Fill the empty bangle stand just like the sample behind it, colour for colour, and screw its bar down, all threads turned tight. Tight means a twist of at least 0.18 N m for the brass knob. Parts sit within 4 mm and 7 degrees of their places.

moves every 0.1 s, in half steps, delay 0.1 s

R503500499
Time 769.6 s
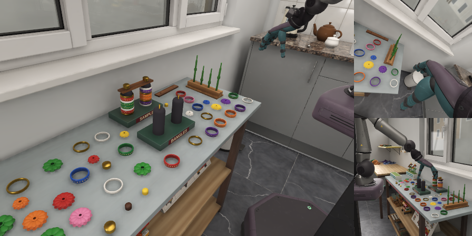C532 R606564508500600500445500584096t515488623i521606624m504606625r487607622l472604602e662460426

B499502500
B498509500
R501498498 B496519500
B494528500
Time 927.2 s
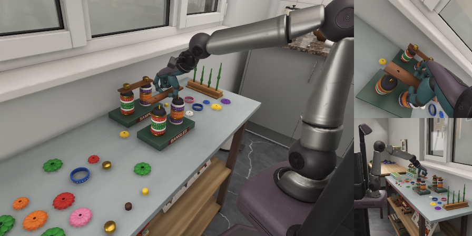C532 R492596440499600501421499561016t517525607i518568608m506545563r490542556l478542551e591514388

R508498494498500499500
R516500491
R523504487497500501500
R525508487
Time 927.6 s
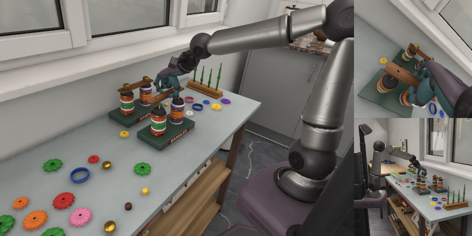C532 R494596439500600500421500561016t517525607i518568608m506545563r490542556l478542551e592514387

R520512490
R513514494499500502500
R505518497
R503520499t501507497i500493497r500501500
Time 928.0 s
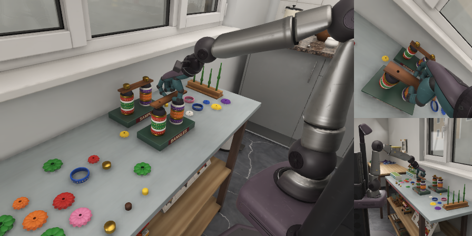C532 R496598437498600500421499561016t517525607i518568608m506545563r490542556l478542551e593513384

R503522499t500502499i500498499
R503520499t500499500i500501500r500499500
R502514501t499496501i500503500r500499500
Rt499494501i500505500
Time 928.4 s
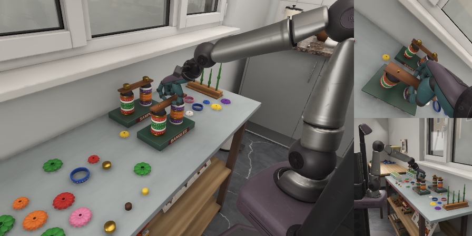C532 R496602437498600499421499561017t517525607i517569608m506545563r490542556l478542551e593513386

Rt497492501i499508500m500499505r500499502l500499501
R503498499t499496499i499506500m500500506r500499506l501498505
Rt500498499i499503500m500500506r500499506l500499504
Rm500500506l500499503
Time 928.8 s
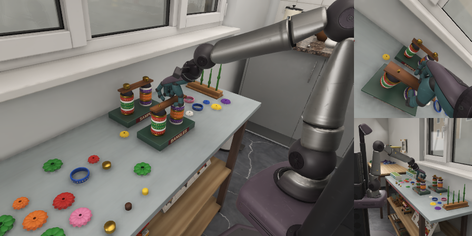C532 R496602437498600499421499561028t515517607i516576608m506544568r490541560l479540554e592513386

R503492499m500499505r500500502l500500502
R503484499r500500502
R503468499t500501500m500500502r500500502l500500502
R503450499r500500502
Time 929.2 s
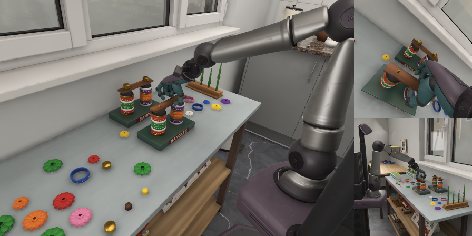C532 R496601437498600499421499561027t516517607i516576608m506543574r490540564l478540557e592513386

R502444501r500500502l500500502
R502450501l501500501
R503466499l501500501
hold
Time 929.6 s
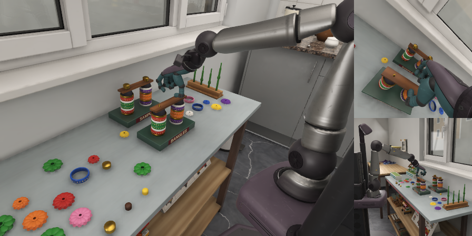C532 R496593437498600499421499561027t516518607i516576608m506544574r490540566l478540559e594513382

hold
hold
hold
hold
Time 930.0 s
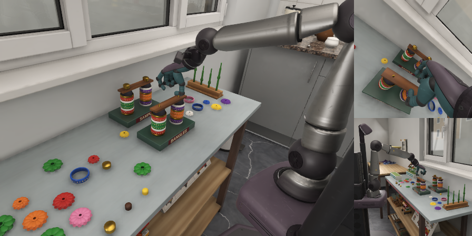C532 R496591437498600499421499561027t516518607i516576608m506544574r490540566l479540559e594512381

hold
R504500501
hold
hold
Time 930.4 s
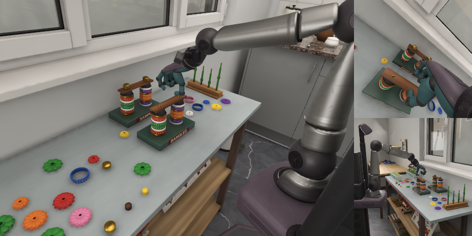C532 R496591437498600499421499561027t516518607i516576608m506544574r490540566l479540559e594512381

R502498501
hold
hold
Rt501499501i500500502m500500501
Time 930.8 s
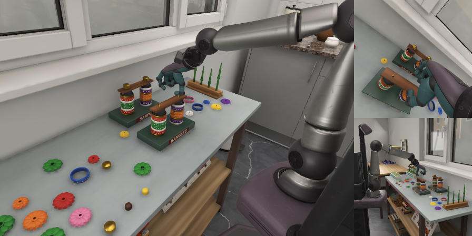C532 R496591437498600499421499561027t516518607i516576608m506544574r490540566l479540559e594512382

Rt502495508i500507510m499501512
Rt502486516i501518516m498513534
Rt500477515i505525513m499544547
Rt497476508i507520506m501557537
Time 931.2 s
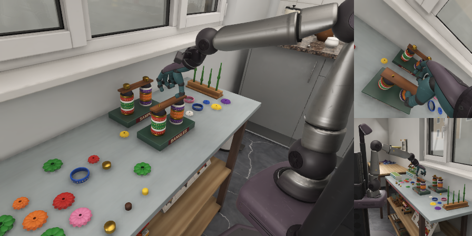C532 R496591437498600499421499561045t518509619i516590622m505548598r490540566l479540559e594512382

Rt500483501m502548516
Rt499492500i504503500m502525502
Rm500510500
Rm500504500
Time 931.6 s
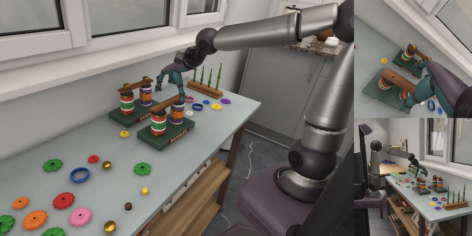C532 R496591437498600499421499561096t516488623i523606624m506604625r490540566l479540559e594512382

Rt499500500
R499498496t499502501i500499501m500498500
R492496487500498500500
R482494473500494500500t500506501i500495500m500495499
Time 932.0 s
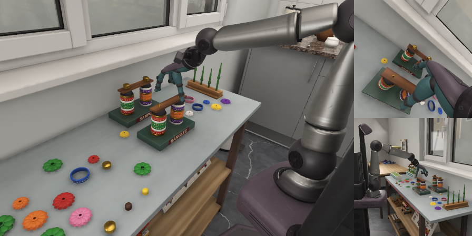C532 R496591437498600499421499561096t515489623i524604625m506605626r490540566l479540559e594512382

R468494458500490500500t500504501i500494501m500496500
R456494443500486500500t500513501i500488501m500489500e491504520
R446496434500482500500i500494500m500488500
R441500425500478500500t500511500i500490500m500488500
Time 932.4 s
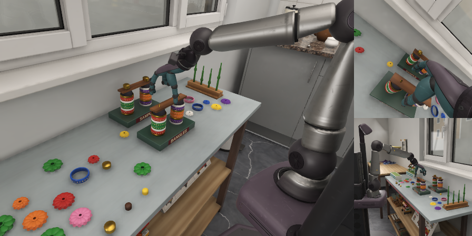C532 R490591430499600499417499556081t515499625i524594626m506597626r490540566l479540559e593513383

R437506422500476500500t500508499i500491499m500490500
R436512420500474500500t500509500i500489500m500488500
R437522422500472500500t500499500i500501500m500499500
R439530423500468500500t500505500i500498500m500497499r500500499
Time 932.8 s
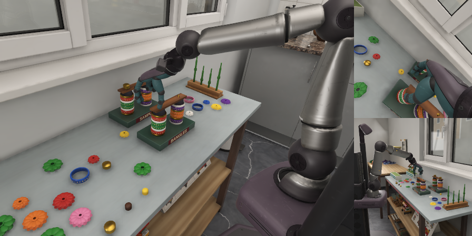C532 R479592416499600499410500543057t515510625i524583625m506582625r490540566l479540559e589514389

R440540427500466500500t500503500i500495500m500495500r499500500
R444548429500466500500t500509500i500490500m500495500
R446554434502464501500t500504500i500495500m500495500r500500501
R449560437501464503500t500504500i500496500m500497500
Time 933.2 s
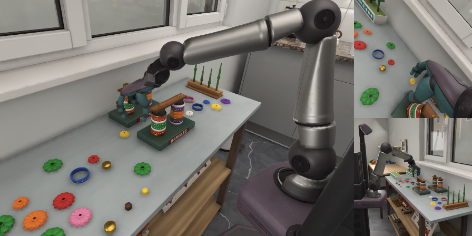C532 R468599404500600499403500524048t515515625i524578626m506579625r490540566l479540559e580517396

R453562440500464500500t500501500m500499500
R454564441500464500500t500506499i500496499m500497499r500500499l500500499
R456562443500466500500t500500499i500499500m501500500r500500499l500499500
R459560446499468502500t500501500i500501500m500499500r500499500
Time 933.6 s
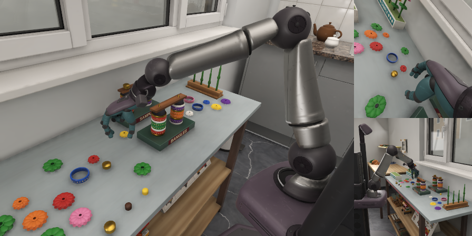C532 R459610394501600500400501503041t515519624i524574625m506576625r490540566l479540559e569523404

R461554451501470503500r500500501e442548535
R470546458501474503500
R477534467500480500500
R487520481500488500500
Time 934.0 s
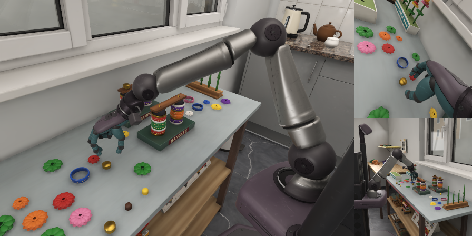C532 R452620386500600501401500485042t515518625i524576625m506575625r490540566l478539559e559531410

R495508490
hold
hold
hold
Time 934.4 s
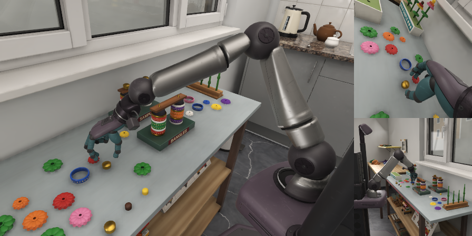C532 R451622384500600501402500481042t515518625i524576625m506575625r490540567l478539559e556534411

R502508501
R500518500
R500532500
R502538501t500507500i500494500m500495500
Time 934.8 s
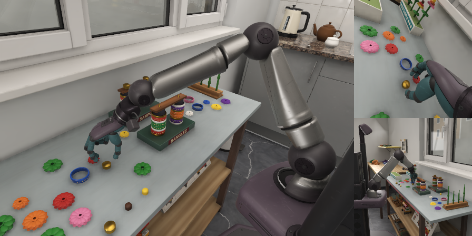C532 R451624384500600501402500481042t515518625i524576625m506575625r490540567l478539559e555534411

R502538501t500513500i500488500m500489500
R502530501t500512500i500488500m500489500
R503518499t500502500i500499500m500499500r500500499
Rt501505498i499499499m500500499r500500498l500501499
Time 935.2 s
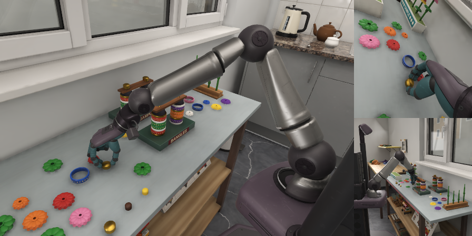C532 R450630384500600500402500482023t515528625i524566626m506565625r490540567l478539559e553536411

Rt501508497i499498499m500499499r500500497l501500497
Rr500500497l501501497
R502498501i500495499m500497499r500500497
Rt500503500i500496499m500498500r500500497l501501498
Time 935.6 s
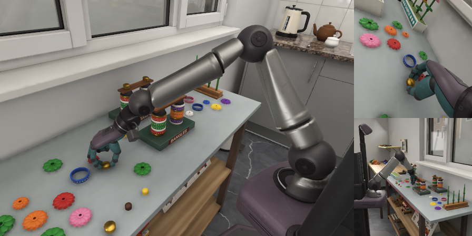C532 R451631384500600501402500482022t515530624i523567625m506567625r490540563l479539557e552536411

Rr500500497l500500498
R502496501m500499500r500500497l500500498
R502484501500496500500t500505499m500499500r500501498l500501498
R504466501500492500500
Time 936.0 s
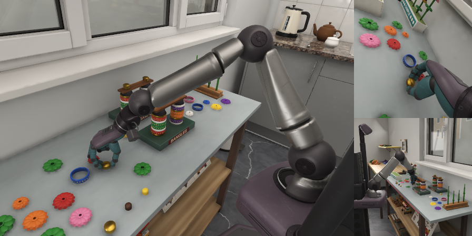C532 R451631384500600501402500481022t515529624i524566625m506566625r490540560l479540554e552536411

R511434510500480500500
R522410522500466500500
R540400543500452500500t501506499i499496500m500497499r499501499
R557404563500442500500t501507499
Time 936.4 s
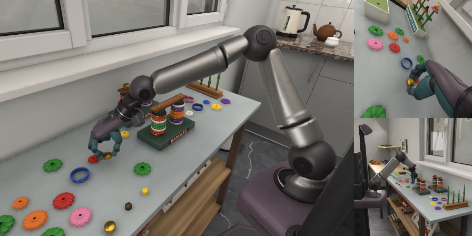C532 R453620386500600501405501468022t514529624i524566625m506566625r490541559l479541553e557537417

R569410578497436501500t502508498i499495499r500501498l500500499e568556599
R577414585498434499500m500497499r500501498e561560590
R578418587498434499500t501509498i500494499m500496499l500501498
R578420587500432500500i500494499r500501498
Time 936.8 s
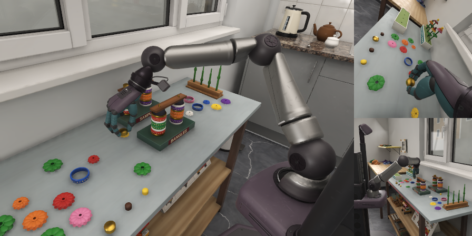C532 R464605399500600501423500436021t515529624i523566626m506566625r490542557l478541552e569545432

R580426590500432500500
R582434590501432498500
R582452590499434497500
R577472585499438497500
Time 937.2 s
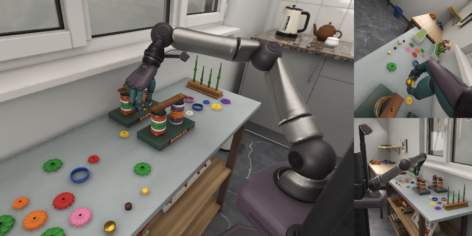C532 R477592414499600501454500411021t515529624i524566626m506565625r490543556l478542551e575552440

R562490567499452497500
R546498547501468498500e497524514
R526502523501482498500e496516507
hold
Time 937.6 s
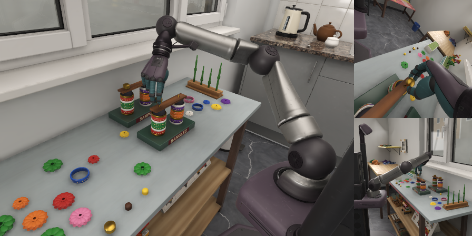C532 R487590425499600500479500402021t515529624i524566626m506565625r490543556l478542551e576556443

hold
hold
hold
hold
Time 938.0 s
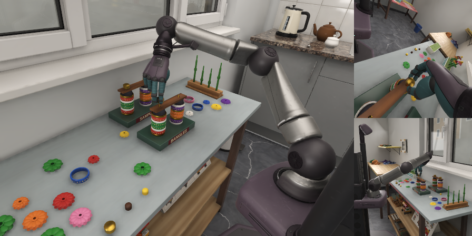C532 R488591426500600500481500402021t515529624i524566626m506565625r490543556l478542551e575557444

R503502499
R501506498
R501512498
R501514498
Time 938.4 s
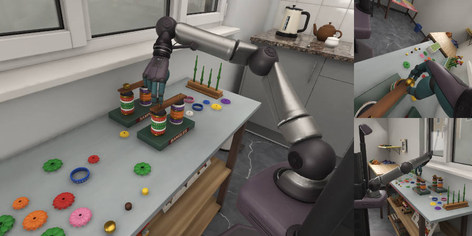C532 R488591426500600500481500402021t515529624i524566626m506565625r490543556l478542551e575557444

R503514499t502509498
R502512501
R502510501
R502512501
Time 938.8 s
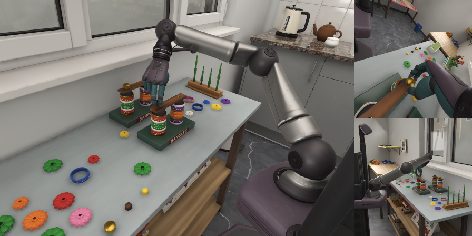C532 R488593426500600500481500402020t515530624i524566626m506565625r490543556l478542551e575558444

hold
Ri498494498
hold
hold
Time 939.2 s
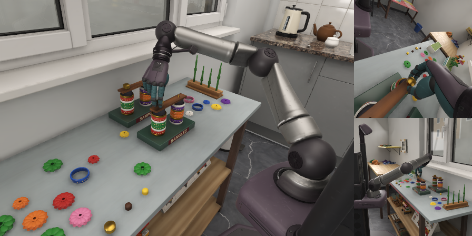C532 R488594426500600500481500402020t515530624i524566626m506565625r490543556l478542551e575558444

R502504501500546500500t503512497i499491498m500494498
R502504501500592500500t503517495i499489497m500492497e597452494
R504502501500628500500t503518494
R504502499499636502500i498489497
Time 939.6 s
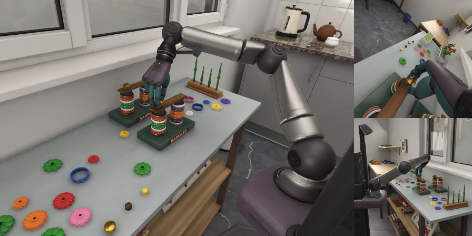C532 R488594426500600501452501412019t515530624i524565625m506563624r490543556l478542551e582555444

R505502497499640502500
R503502497499640502500e571362363
R503504497499638502500
R501506498499634502500
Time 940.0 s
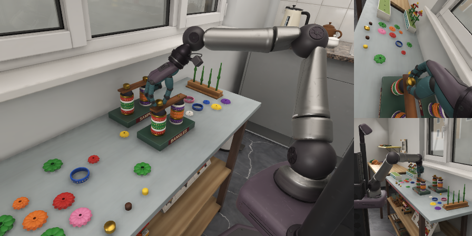C532 R488594426501600501403501476018t515531624i524565626m506563624r490543556l478542551e600535430

R503506499501624503500
R503504499501614503500
R503502499501608503500
R503500499501606503500
